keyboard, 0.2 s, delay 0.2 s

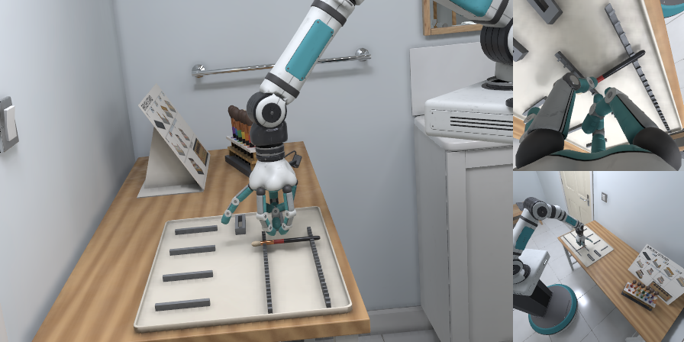R -6 514 1440, 0 100 0, 2 0 -100, 20, tips 0 -16 146, -20 7 93, 11 15 147, -11 15 147, -109 -35 131. Base. Camera 571, -3 26 97, 100 10 0

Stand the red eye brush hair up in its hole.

> f10
